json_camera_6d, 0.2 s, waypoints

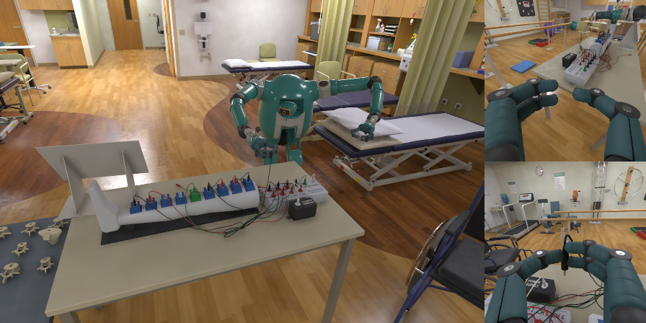R 132 -33 1274, 50 51 -70, -86 24 -45, 2, tips 0 -11 129, 12 8 130, -12 9 130. L 665 -133 1607, -63 59 -51, -76 -32 57, 19, tips 0 19 130, 12 -17 130, -12 -17 130. Base. Camera 912, 2 -87 -49
{"right": {"position": [0.132, -0.033, 1.274], "rotation": [0.058, -0.826, -0.560, -0.862, 0.241, -0.446], "gripper": 0.002, "thumb": [0.000, -0.011, 0.129], "index": [0.012, 0.008, 0.130], "middle": [-0.012, 0.009, 0.130]}, "left": {"position": [0.665, -0.133, 1.607], "rotation": [-0.172, -0.741, -0.650, -0.760, -0.319, 0.565], "gripper": 0.019, "thumb": [0.000, 0.019, 0.130], "index": [0.012, -0.017, 0.130], "middle": [-0.012, -0.017, 0.130]}, "base": [0.000, 0.000, 0.000]}

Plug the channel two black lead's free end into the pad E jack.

{"right": {"position": [0.132, -0.033, 1.274], "rotation": [0.060, -0.827, -0.559, -0.859, 0.243, -0.451], "gripper": 0.000, "thumb": [0.000, 0.006, 0.116], "index": [0.012, -0.006, 0.121], "middle": [-0.012, -0.005, 0.122]}, "left": {"position": [0.665, -0.132, 1.607], "rotation": [-0.172, -0.742, -0.648, -0.759, -0.320, 0.568], "gripper": 0.019, "thumb": [0.000, 0.020, 0.130], "index": [0.012, -0.018, 0.131], "middle": [-0.012, -0.017, 0.131]}, "base": [-0.006, -0.026, 0.029]}
